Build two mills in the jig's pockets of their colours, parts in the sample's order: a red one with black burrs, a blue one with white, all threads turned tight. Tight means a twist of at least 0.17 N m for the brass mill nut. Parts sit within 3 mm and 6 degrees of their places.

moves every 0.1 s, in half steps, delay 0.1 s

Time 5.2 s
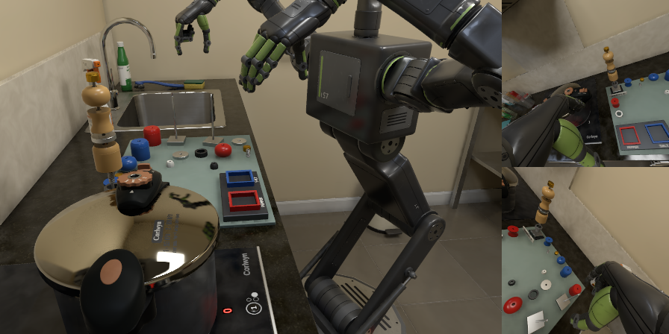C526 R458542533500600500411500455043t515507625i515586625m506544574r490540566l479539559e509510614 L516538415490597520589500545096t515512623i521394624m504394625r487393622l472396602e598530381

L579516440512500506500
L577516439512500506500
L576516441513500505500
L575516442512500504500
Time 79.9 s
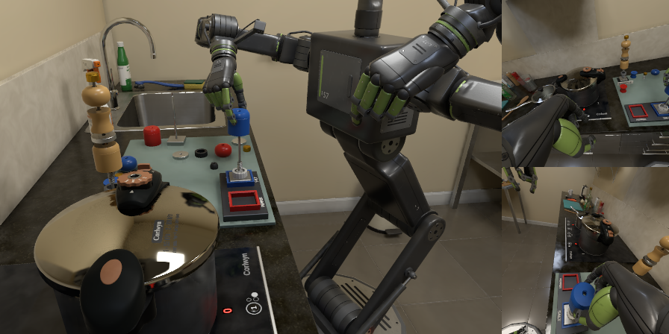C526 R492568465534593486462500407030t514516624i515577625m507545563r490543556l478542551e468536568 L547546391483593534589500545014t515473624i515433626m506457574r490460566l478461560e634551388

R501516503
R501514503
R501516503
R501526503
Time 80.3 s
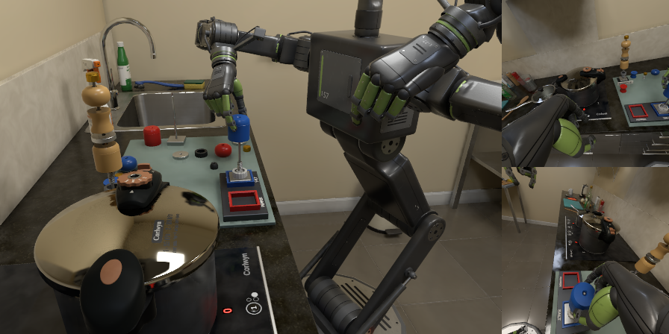C526 R492572465534593486462500407030t514516624i515577625m507545563r490543556l478542551e468538569 L547546391483593534589500545014t515473624i515433626m506457574r490460566l478461560e634551388

R501540503e498514504
R501562503e497524501
R501574503e495538504
R501574503498500499500e497538501
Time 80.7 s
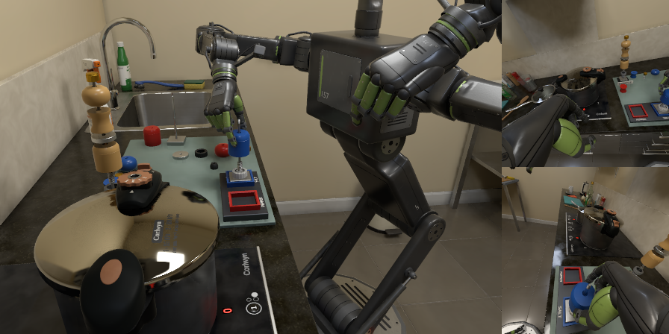C526 R492584465534593486462500407030t514516624i515577625m507545563r490543556l478542551e467541569 L547545391483593534589500545014t515473624i515433626m506457574r490460566l478461560e634551388

R500564504
R500546504
R501528503
R501512503
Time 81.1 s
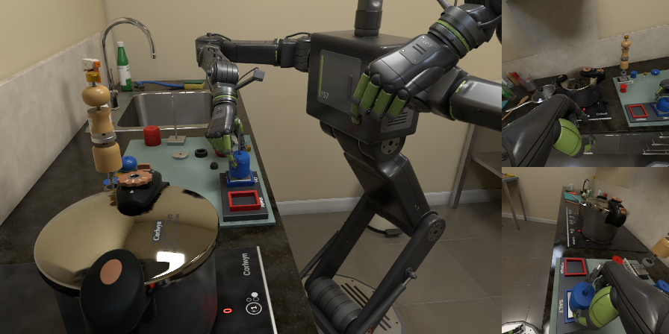C526 R492596465534593486462500407030t514516624i515577625m507545563r490543556l478542551e467549569 L547546391483593534589500545014t515473624i515433626m506457574r490460566l478461560e634551388

R501502503
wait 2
Rt502528494i503474495
Rt501515499i502486500m500499502
Rt501499502i501503502m500499505r500499502l501499501
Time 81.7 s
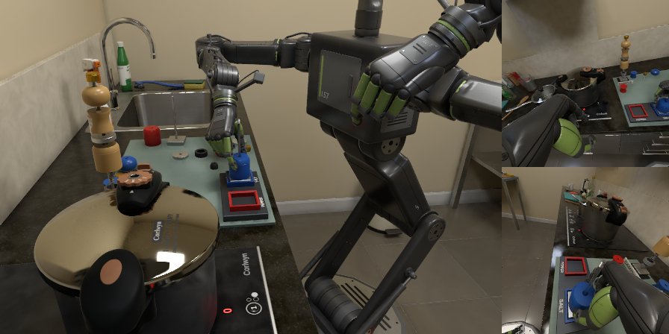C526 R492597465534593486462500407030t514517624i515578625m507545563r490543556l478542551e467550569 L547546391483593534589500545014t515473624i515433626m506457574r490460566l478461560e634551388

Rt501482501i500519500m500498507r500498506l500500503
Rt500474499i499524498m500499508r500498508l501497505
Rt500477497m500500506l500499504
R501498503t500487497i500510497m500500504r500499504
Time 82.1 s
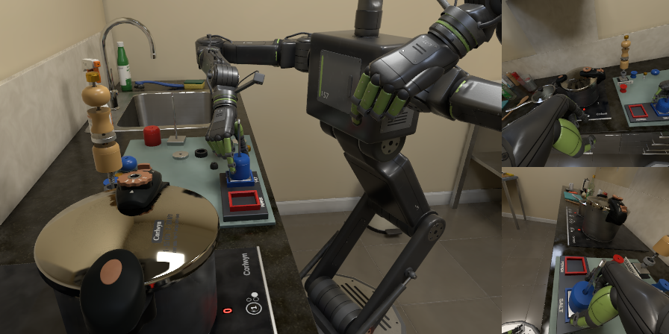C526 R492598465534593486462500407060t515496625i515600626m507543572r490541563l479540555e467550569 L547546391483593534589500545014t515473624i515433626m506457574r490460566l478461560e634551388

Rr500500502l500500502
hold
Rt500503501i500498501r500500501l501499503
R495486504t500515501i500488501
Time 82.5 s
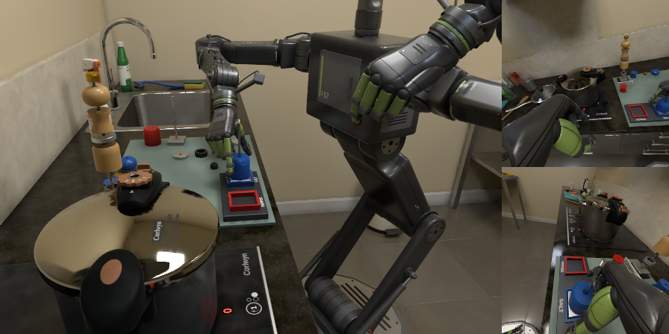C526 R492598465534593486462500407070t515488623i515604624m507543574r490540566l478540558e467550569 L547546391483593534589500545014t515473624i515433626m506457574r490460566l478461560e634551388

R489470508t500516498
R486464522t500513496i500489496
R489470539t500510490i500489488
R491480565t500504495i500494492
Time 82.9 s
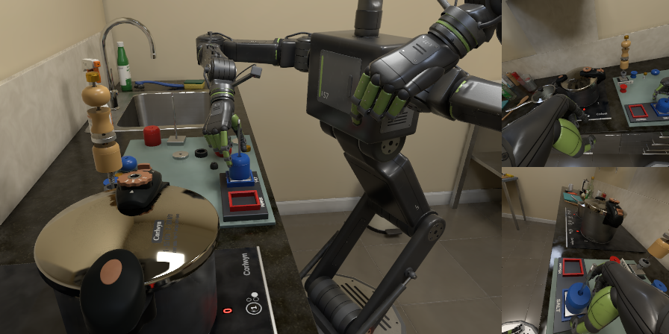C526 R490593467534593486462500408047t515505622i515590625m507543574r490540566l479539559e467548572 L547546391483593534589500545014t515473624i515433626m506457574r490460566l478461560e634551388

R493490587500502500500t500503494i500497492
R495500597t500503496i500499500
R496508602501502498500t500507498i500493500m500500499r500500498l500500499
R499512601501504498500t500502495i500498496m500501500r499500500l500499500e560502601
